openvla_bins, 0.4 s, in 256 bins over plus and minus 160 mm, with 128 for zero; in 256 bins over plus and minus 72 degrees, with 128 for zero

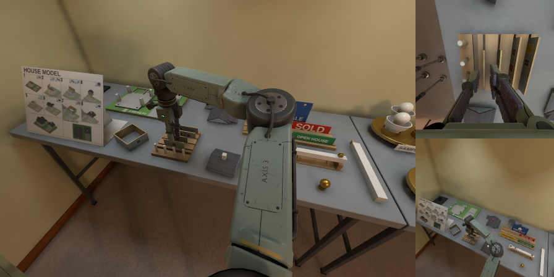R -141 -15 728, 0 74 67, 27 -64 72, 22. Base. Camera 1317, 0 -74 -67

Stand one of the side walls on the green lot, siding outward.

127 141 140 128 128 128 46 128 128 128
